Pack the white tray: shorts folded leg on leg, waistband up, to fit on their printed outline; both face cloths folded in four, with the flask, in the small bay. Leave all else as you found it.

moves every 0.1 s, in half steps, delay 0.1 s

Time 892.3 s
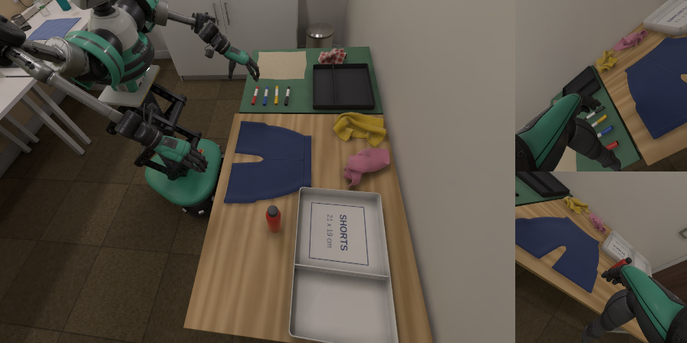C555 R423668381501600500599500488096t515488623i521606624m504606625r487607622l472604602e341561398 L467667490500600500401500512096t515512623i521394624m504394625r487393622l472396602e420647571

hold
B502498499
B506493495
B513486491
B519478486
B525472482
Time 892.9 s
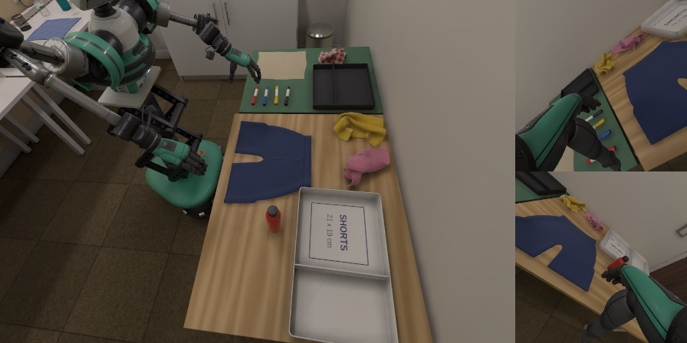C555 R424668374501600500599499486096t515488623i521606624m504606625r487607622l472604602e342561392 L470667481500600500401500514096t515512623i521394624m504394625r487393622l472396602e426647563

R503504494 L503502494 B530466478
B534461475
B537458473
B539456471
B540454470
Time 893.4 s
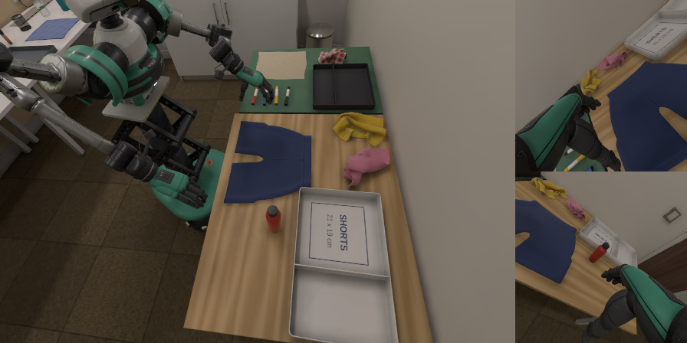C555 R427668343501600500597499477096t515488623i521606624m504606625r487607622l472604602e347561369 L483667445500600500403500523096t515512623i521394624m504394625r487393622l472396602e446647532

B540454470
B539455472
B536458473
B533462476
B528468479
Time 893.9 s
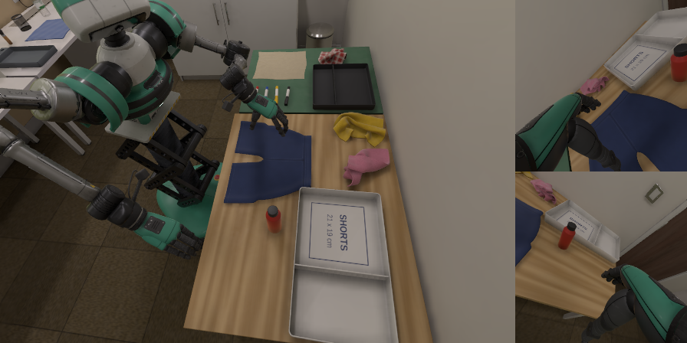C555 R426669309500600500594500467096t515488623i521606624m504606625r487607622l472604602e349561343 L493668405500600501406500533096t515512623i521394624m504394625r487393622l472396602e465647495

B523474483
B518480487
B512487492
hold
hold
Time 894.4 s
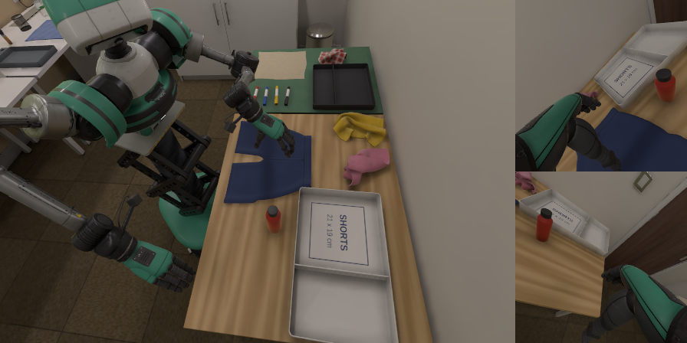C555 R425669295500600500593500463096t515488623i521606624m504606625r487607622l472604602e350561333 L496668388500600501407500537096t515512623i521394624m504394625r487393622l472396602e471647480

hold
hold
hold
hold
hold
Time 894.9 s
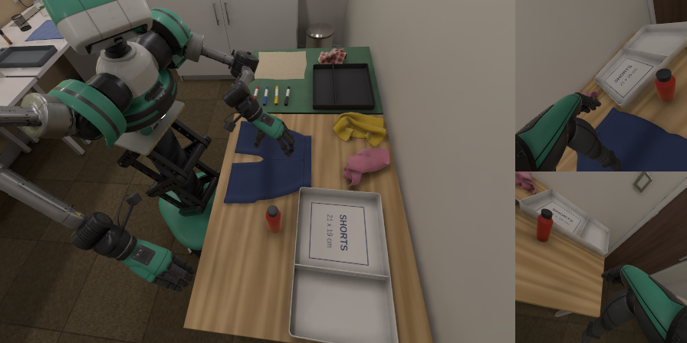C555 R425668296500600500593500463096t515488623i521606624m504606625r487607622l472604602e350561333 L495667389500600501407500537096t515512623i521394624m504394625r487393622l472396602e471647480

hold
L511502521500510500500t500498501i500502501m500503500r500503500l500502501
L525508537500520500500t500494502i500503501m500502500r500506500l500504502
L531510545500526500500t500499501i500502501m500502500r500502500l500501500
L530512545498526500500t500495501i500506501m500505500r500505500l500501501
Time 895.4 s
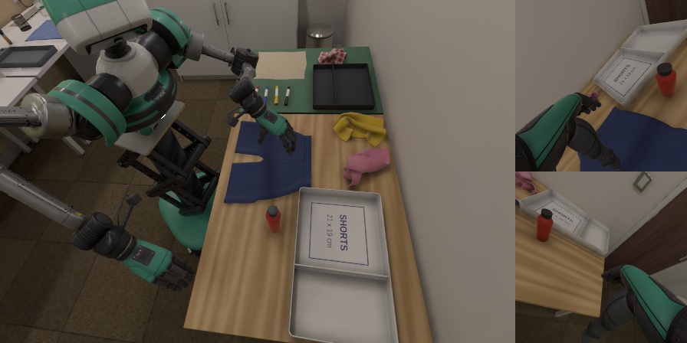C555 R425668296500600500593500463096t515488623i521606624m504606625r487607622l472604602e350561333 L500669395500600501412500548096t515508624i521397625m504396625r488398622l472399604e471647489

L528512545498524500500t500496500i500505500
L527514543500524500500t500495500i500502500m500505500r500505500l500503502
L529516541500524500500t500496500m500505500r500504500
L529518541500524500500t500495500i500498498m500505500r500505500l500503502
L527518541500522500500i500502498m500505500r500504500l500504502
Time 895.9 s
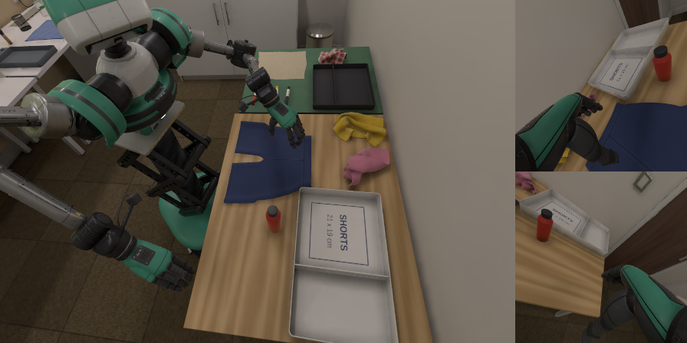C555 R425668296501600500593500463096t515488623i521606624m504606625r487607622l472604602e350561333 L507673407500600500425500566083t515502624i521404627m504404625r488404622l472401605e468647504

L527518539500522500500t500491501i500498499m500502500r500501500
L525520537500522502500t500478500i500505501m500507500r500502500l501504502
L525520537498522500500t500497500i500502500m500505500r500505500l501502501
L525520537498522500500t500501499i500508499m500505500l500504502
L524522535500522500500t500505499i500505498m500505500r500505500l500504501
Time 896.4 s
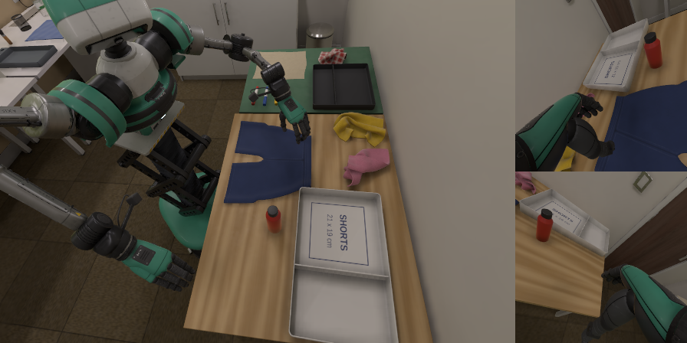C555 R425668296500600500593500463096t515488623i521606624m504606625r487607622l472604602e350561333 L514678417500600499440501580065t515491625i521409626m504411625r488410622l473406608e465645513

L524522533500522500500t500499500i500496500m500501500l500505502
L522524534500522500500t500485499i500501501m500505500r500504500l500505501
L522524532500522500500t500498500i500505500r500504500l500505501
L522526532500520500500t500499500i500508499m500505500r500505500l500504500
L522528532500520500500i500507499m500503500r500504500l500503500
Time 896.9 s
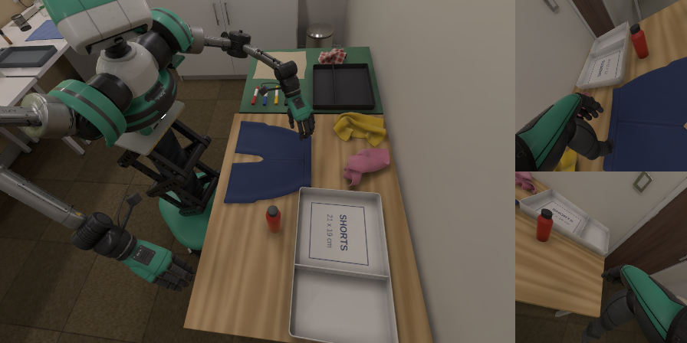C555 R425668296500600500593500463096t515488623i521606624m504606625r487607622l472604602e350561333 L520685425500600500457500590055t515486624i521415626m504417625r488416622l473415610e464645517

L522530532500520500500t500491499i500498500
L522532530500520500500t500499500i500502500m500502500r500502500
L522534530500520500500t500498500i500505500m500505500r500505500l500504500
L520534530500520500500i500505500m500504500
L519536528500520500500t500497500i500505500m500505500r500505500
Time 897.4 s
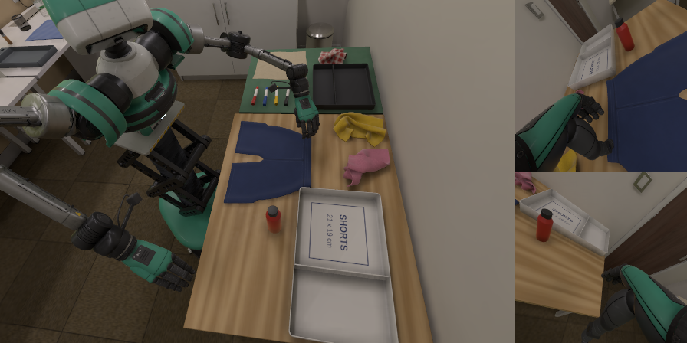C555 R425668296500600500593500463096t515488623i521606624m504606625r487607622l472604602e350561333 L526693433500600500473500596047t515484624i521420625m504422625r488421622l473419610e463646517

L519538526500520500500i500505500l500504500
L519538526500520500500t500492499r500504500l500505500
L519538526500520500500t500499500i500502500m500502500r500502500l500500499
L517536524500518500500t500497500i500503500r500502500l500502500e508502483
L510524515t501486497i500509498m500505499
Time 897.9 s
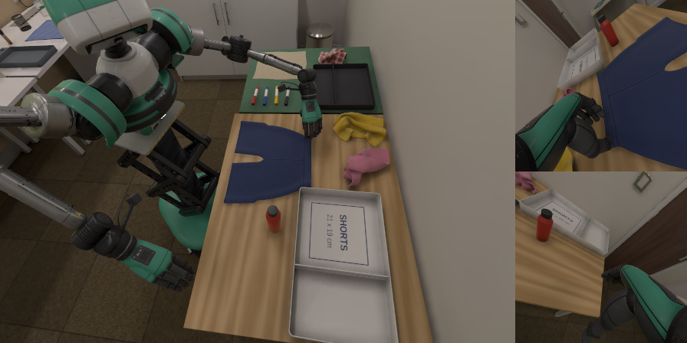C555 R425668296500600500593500463096t515488623i521606624m504606625r487607622l472604602e350561333 L531704440500600499493501600037t515479624i521426625m504427625r488426622l472423609e464648513

Lt500498500i500502500m500501500
Lt500503500l500501500
hold
hold
R502500502500500498500 Lt500502501
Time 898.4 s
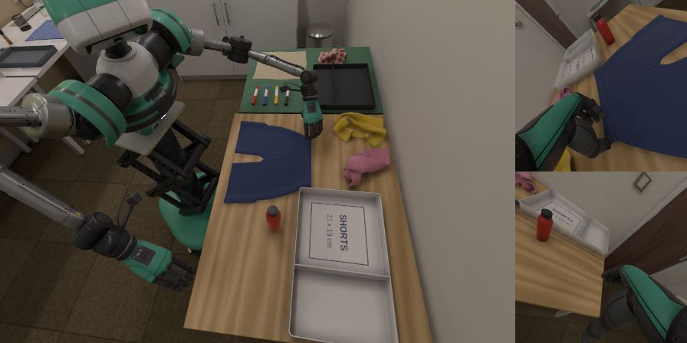C555 R425668296500600500593500463096t515488623i521606624m504606625r487607622l472604602e350561333 L532705441500600500494500600035t515478624i521428625m504428625r488427622l472425609e464648512

R510500503499498494500 L500500500500502500500
R519498506499498490500
R529496509498498484500 L500498500500500500500
R538496512497498478500
R546496515497498474500e470542471
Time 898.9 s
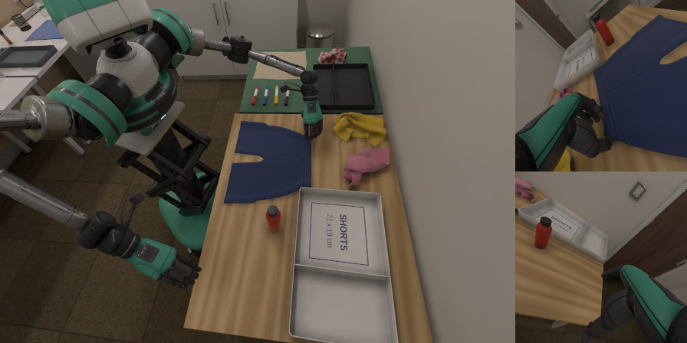C555 R431668298512599498593488465096t515488623i521606624m504606625r487607622l472604602e346566330 L532705441500600500494500600036t515479625i521428625m504428625r488427622l472425609e464648512

R550494516495500472500e470550469
R552492518493502475500e470560467
R553494520493504477500e472570465
R551496526494506481500e476578465
R550500534495506489500e484586464
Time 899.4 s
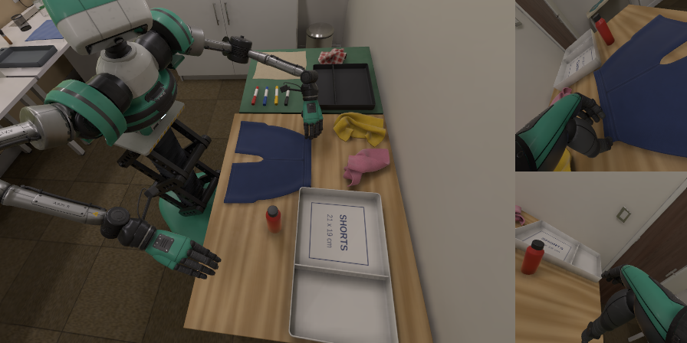C555 R446666303533594492587467464096t515488623i521606624m504606625r487607622l472604602e339582321 L532705441500600500494500600036t515479625i521428625m504428625r488427622l472425609e464648512

R546506547496502497500e492594465
R542510562497496504500e502596468
R538514580499490512500e513596470
R532514599502480518500e525592475
R526510614503470522500e536590480
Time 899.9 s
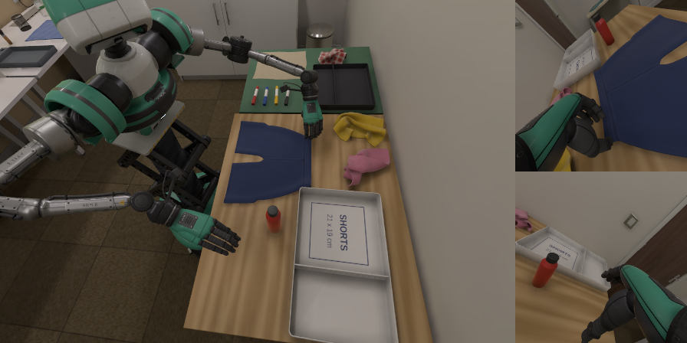C555 R457669321527596494591472469096t515488623i521606624m504606625r487607622l472604602e341606313 L532705441500600500494500600036t515479625i521428625m504428625r488427622l472425609e464648512

R517502629503458524500e546584484
R506496638501448526500e555576487
R495484642501438522500e560568495
R484480639500432520500e564564498
R473474628498430516500
